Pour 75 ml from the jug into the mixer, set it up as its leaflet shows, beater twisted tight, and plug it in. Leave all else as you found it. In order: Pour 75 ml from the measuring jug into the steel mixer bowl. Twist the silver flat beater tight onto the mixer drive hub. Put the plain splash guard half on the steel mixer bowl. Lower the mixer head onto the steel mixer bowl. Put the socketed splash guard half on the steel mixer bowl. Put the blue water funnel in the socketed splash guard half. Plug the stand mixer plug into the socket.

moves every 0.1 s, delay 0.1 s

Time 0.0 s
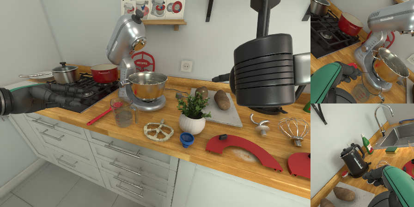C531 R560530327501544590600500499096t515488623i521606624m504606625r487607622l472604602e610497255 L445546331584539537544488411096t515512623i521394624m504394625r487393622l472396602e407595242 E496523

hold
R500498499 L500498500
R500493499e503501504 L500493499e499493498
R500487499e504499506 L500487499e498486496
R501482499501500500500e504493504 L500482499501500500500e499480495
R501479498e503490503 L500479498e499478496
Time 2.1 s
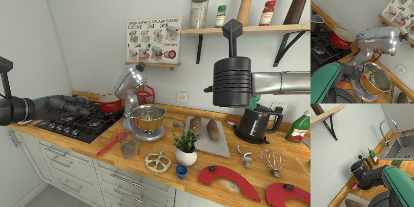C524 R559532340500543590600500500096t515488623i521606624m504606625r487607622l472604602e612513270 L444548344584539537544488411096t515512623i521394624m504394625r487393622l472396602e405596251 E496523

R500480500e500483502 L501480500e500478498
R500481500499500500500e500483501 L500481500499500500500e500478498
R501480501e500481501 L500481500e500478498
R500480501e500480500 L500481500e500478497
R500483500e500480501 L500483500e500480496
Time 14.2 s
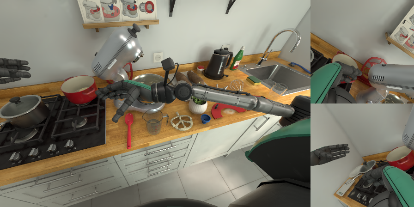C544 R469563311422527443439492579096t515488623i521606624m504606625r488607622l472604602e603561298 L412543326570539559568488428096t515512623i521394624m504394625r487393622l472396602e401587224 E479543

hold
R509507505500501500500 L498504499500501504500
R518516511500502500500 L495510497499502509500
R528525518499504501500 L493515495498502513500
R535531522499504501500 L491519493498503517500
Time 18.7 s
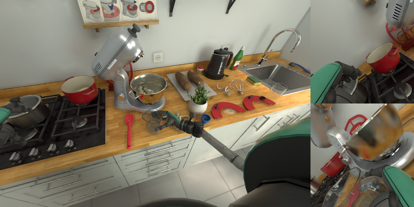C544 R504633352403514480479500598091t515495624i521603625m504599625r488597622l472598605e587599266 L390589312489591541524542413096t515512623i521394624m504394625r487393622l472396602e399582190 E479543

Rt501540500i499478503m500489500
Rt503554494i499472503m500484500r500493501
Rr500492501
Rt503552492i499470501m500483499l500501500
hold
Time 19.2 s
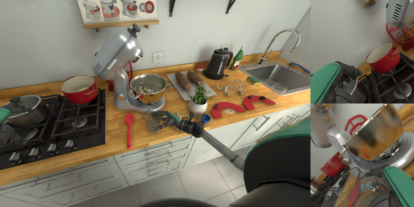C544 R504633352403514480480500598086t515498625i521600626m504598625r487596622l472594607e587599266 L390589312489591541524542413096t515512623i521394624m504394625r487393622l472396602e399582190 E479543

hold
R500488500
R500475500
R500461501
R500454501499500500500
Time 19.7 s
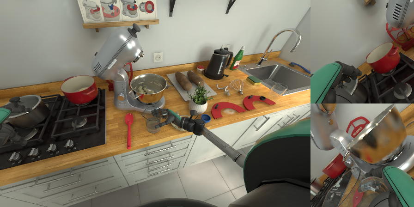C544 R504624352403514480480500598086t515498625i520600625m503598625r487596622l472595607e592596266 L390589312489591540524542413096t515512623i521394624m504394625r487393622l472396602e399582190 E479543

R503451504499501499500
R507452508500501498500e529472514
R513457517500502496500e528468519
R519463525500504494500e524466522
R524471531500505493500e520466521
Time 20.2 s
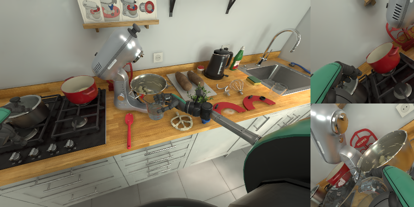C544 R508604357403519482482502598086t515499625i520600625m503598625r487596622l472595607e604585272 L390589312489591541524542413096t515512623i521394624m504394625r487393622l472396602e399582190 E479543

R526477534501506492500e515467521
R527481536501506491500
R528482536500506491500
R528481536500507491500t502552492i501471502m501484500
R528482535500507491500
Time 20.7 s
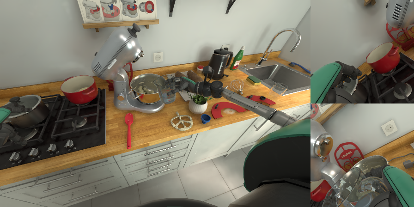C544 R522594376406534492493504600086t515499625i520600625m503598625r487596622l472595607e611568282 L390589312489591540524542413096t515512623i521394624m504394625r487393622l472396602e399582190 E479543

R528482535500506491500
R527482535500506491500
R524482536500507489500
R519485534500506488500
R506490527500505487500
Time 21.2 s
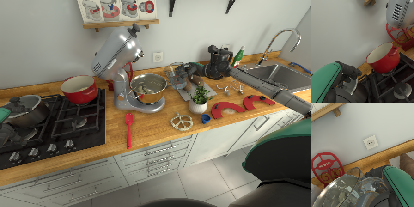C544 R535586396414551502505504600086t514499625i521600625m504598625r487596622l472595607e610559291 L390589312489591540524542413096t515512623i521394624m504394625r487393622l472396602e399582190 E479543

R492496519499503485500
R479500512499502484500
R472503507499501485500
R473504503499501486500
R480503502498500488500
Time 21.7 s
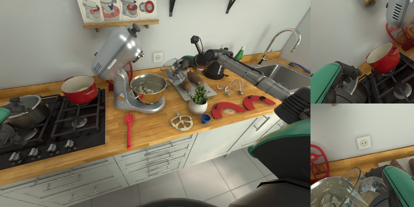C544 R529586404430571504510504599086t515499625i521600625m504598625r487596622l472595607e601557301 L390589312489591540524542413096t515512623i521394624m504394625r487393622l472396602e399582190 E479543

R487501501499500489500
R492501500499500490500
R495501500499500491500
R497500500499500492500
R497500499499500492500
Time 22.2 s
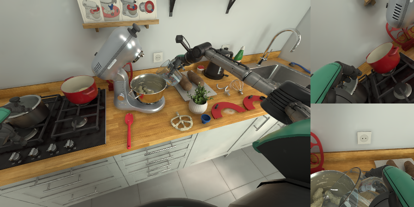C544 R524588405445583502511505599086t515499625i521600625m504598625r487596622l472595607e594557307 L390589312489591540524542413096t515512623i521394624m504394625r487393622l472396602e399582190 E479543

R498499500499500493500
R499499500499500495500
R500499499500500498500
hold
hold
